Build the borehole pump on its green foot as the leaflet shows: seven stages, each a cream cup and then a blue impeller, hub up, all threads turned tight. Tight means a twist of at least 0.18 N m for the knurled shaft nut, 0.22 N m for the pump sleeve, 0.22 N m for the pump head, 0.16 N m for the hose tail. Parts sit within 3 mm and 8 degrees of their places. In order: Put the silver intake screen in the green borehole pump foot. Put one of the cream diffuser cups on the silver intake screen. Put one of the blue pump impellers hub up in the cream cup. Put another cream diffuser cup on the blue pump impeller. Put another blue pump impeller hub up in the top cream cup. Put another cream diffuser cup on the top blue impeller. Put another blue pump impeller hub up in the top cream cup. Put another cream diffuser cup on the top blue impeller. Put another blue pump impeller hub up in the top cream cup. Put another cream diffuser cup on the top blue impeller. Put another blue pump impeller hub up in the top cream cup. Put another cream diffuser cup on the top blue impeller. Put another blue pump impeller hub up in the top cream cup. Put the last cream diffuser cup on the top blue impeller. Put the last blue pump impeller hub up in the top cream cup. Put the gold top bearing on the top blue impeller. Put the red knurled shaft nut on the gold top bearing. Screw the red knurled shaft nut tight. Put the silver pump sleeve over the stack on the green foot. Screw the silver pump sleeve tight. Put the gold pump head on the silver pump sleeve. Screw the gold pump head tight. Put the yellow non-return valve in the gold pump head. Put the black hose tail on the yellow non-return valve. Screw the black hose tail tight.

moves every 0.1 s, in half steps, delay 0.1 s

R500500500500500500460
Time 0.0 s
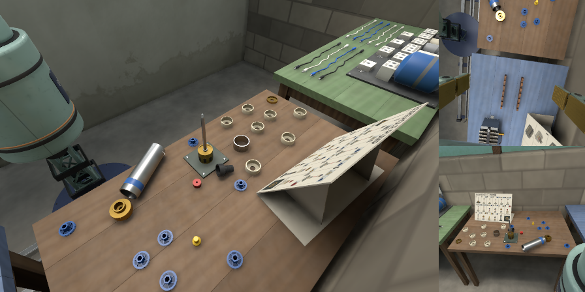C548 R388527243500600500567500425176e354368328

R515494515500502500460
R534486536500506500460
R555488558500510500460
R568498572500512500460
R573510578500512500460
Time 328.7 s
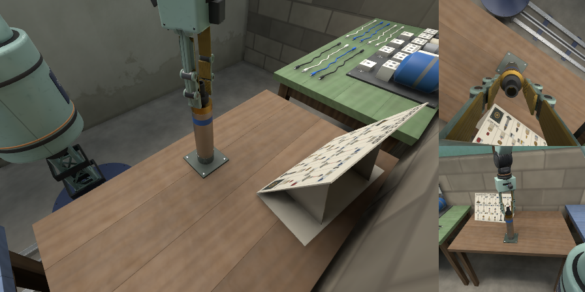C548 R482578363500600500539500592054e429389374

hold
hold
hold
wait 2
R500500500500534500500
R500500500500570500500
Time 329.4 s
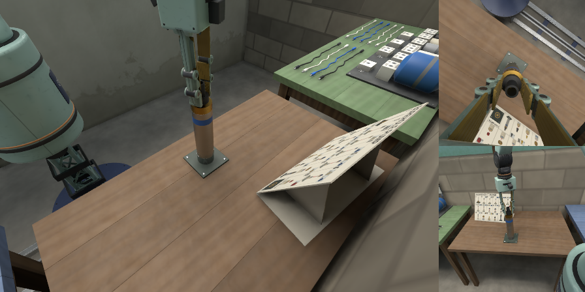C548 R482578362500600500548500588042e429389374

R500500500500582500500
R500500500500580500500
R500500500500580500500
R500500500500580500500
R500500500500580500500
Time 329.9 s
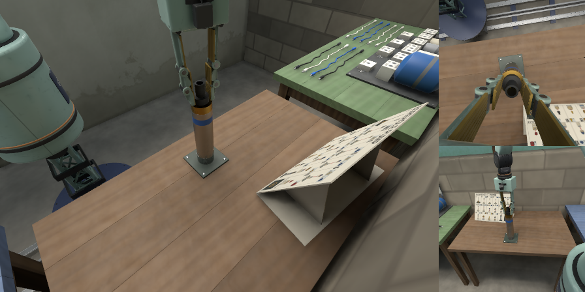C548 R482578363500600500594500535042e429389374

R500500500500580500500
R500500500500580500500
R500500500500580500500
R500500500500580500500
R500500500500580500500
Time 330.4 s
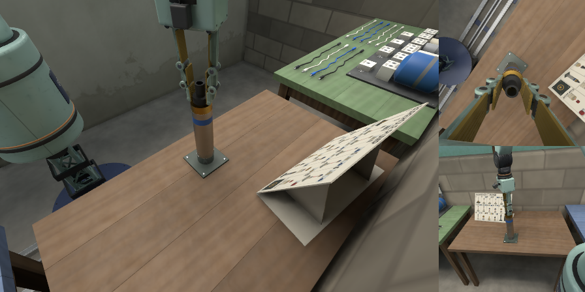C548 R482578363500600500588500453042e429389374

R500500500500582500500
R500500500500582500500
R500500500500580500500
R500500500500580500500
R500502500500580500500
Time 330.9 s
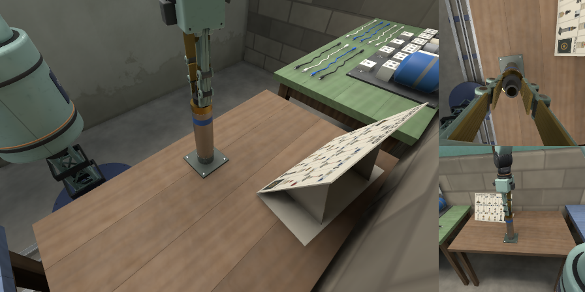C548 R482578362500600500537500407042e429389374

R500502500500580500500
R500500500500580500500
R500500500500580500500
R500500500500582500500
R500500500500582500500
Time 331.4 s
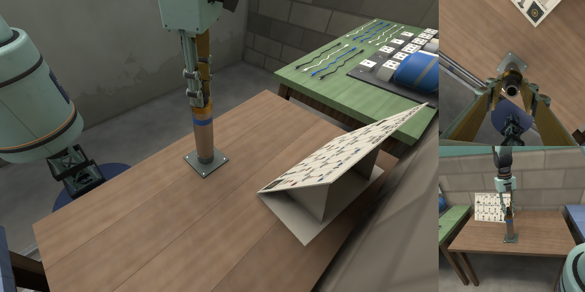C548 R482578362500600500454500411042e429389374

R500500500500580500500
R500500500500580500500
R500500500500580500500
R500500500500580500500
R500502500500582500500
